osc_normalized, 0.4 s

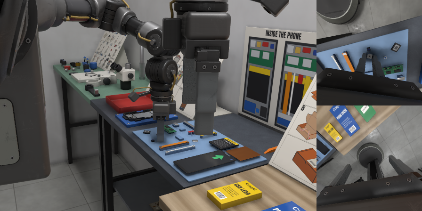R 318 -161 1061, 0 0 -100, -31 -95 0, 110. L 459 331 802, 0 0 -100, 35 94 0, 19. Base. Camera 135 -508 1188, 34 89 -30, 94 -35 1

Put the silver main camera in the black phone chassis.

[0.000, 0.000, 0.000, 0.000, 0.000, 0.000, -1.00, 0.000, 0.000, 0.015, 0.000, 0.000, 0.000, 0.79, 0.000, 0.000, 0.000]
